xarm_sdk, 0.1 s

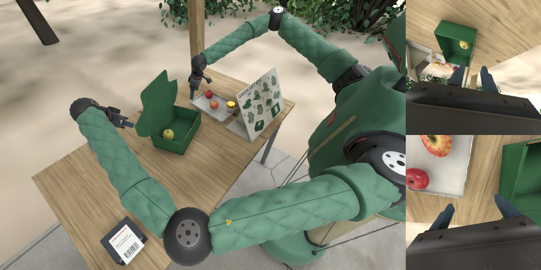R 858 -253 145, 18 1 -98, -7 100 0, 93. L 967 232 281, -4 -59 -81, 100 -2 -3, 35. Base. Camera 450 651 843, 24 -62 -74, -94 -35 -1
right.set_servo_cartesian([858.0, -253.2, 144.9, 180.0, 10.4, -175.7])
right.set_gripper_position(719)
left.set_servo_cartesian([967.2, 232.4, 281.3, -177.7, 35.9, 90.1])
left.set_gripper_position(268)
base.move(0.0, 0.0, 0.0)

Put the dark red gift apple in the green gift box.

right.set_servo_cartesian([840.2, -311.4, 141.4, 179.9, 9.8, -174.2])
left.set_servo_cartesian([967.2, 232.1, 281.3, -177.7, 35.9, 90.1])
